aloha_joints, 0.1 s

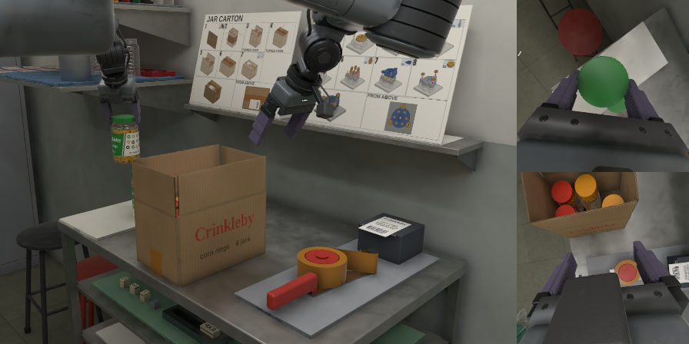R joints 62 51 -68 110 -68 0 58, 455 -128 330, 5 53 -85, 100 -10 0, 94. L joints 97 66 -117 99 -60 -24 -20, 519 481 290, 33 27 -91, 64 -77 0, 71. Torso joints 662. Base. Camera -354 -757 525, 74 62 -26, 64 -77 1
[1.687, 1.159, -2.046, 1.729, -1.048, -0.420, -0.354, 0.76, 1.084, 0.897, -1.186, 1.923, -1.182, 0.009, 1.009, 1.00, 0.662, 0.000, 0.000, 0.000]

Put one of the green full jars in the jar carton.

[1.747, 1.122, -2.025, 1.799, -1.165, -0.415, -0.237, 0.69, 1.083, 0.896, -1.187, 1.921, -1.181, 0.007, 1.007, 1.00, 0.663, 0.000, 0.000, 0.000]
